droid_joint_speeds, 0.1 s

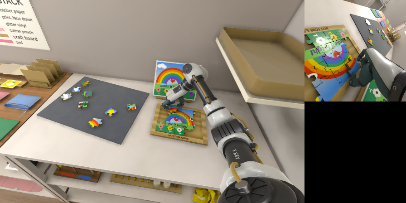R joints 35 49 72 76 -97 -76, 482 -491 20, 4 -8 -100, 38 92 -6, 27, tips 15 18 107, 16 77 108, 6 45 63, -10 43 55, -22 42 51. Torso joints 275. Base. Head -35 38. Camera 107 -56 579, 58 -45 -68, -58 -81 5

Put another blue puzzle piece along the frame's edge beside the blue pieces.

[0.02, -0.05, 0.01, -0.15, -0.03, 0.06, 0.87, 0.000, 0.000, 0.000, 0.000, 0.000, 0.000, 0.000, 0.000, 0.000, 0.000, 0.000, 0.000, 0.000, 0.000, 0.000, 0.000, 0.000, 0.000, 0.00, 0.00, 0.00]
